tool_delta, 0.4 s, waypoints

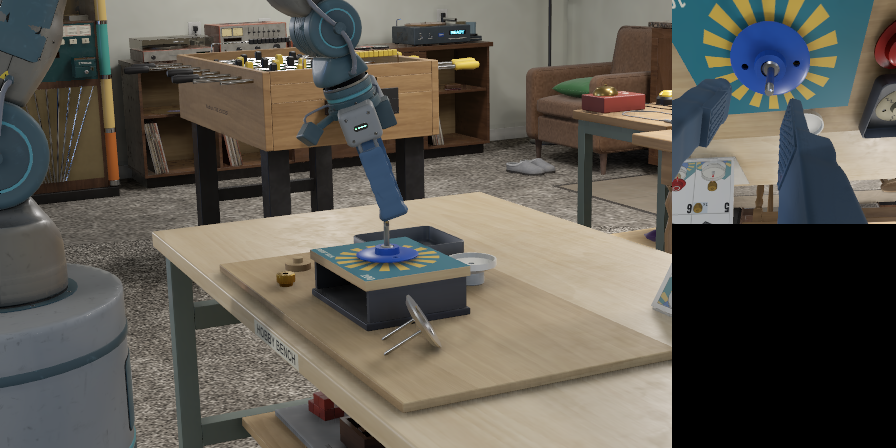R 63 305 1483, 32 94 11, -3 -11 99, 45. Camera 460, -1 22 98, 100 4 0

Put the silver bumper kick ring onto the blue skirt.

R479454491500529503545
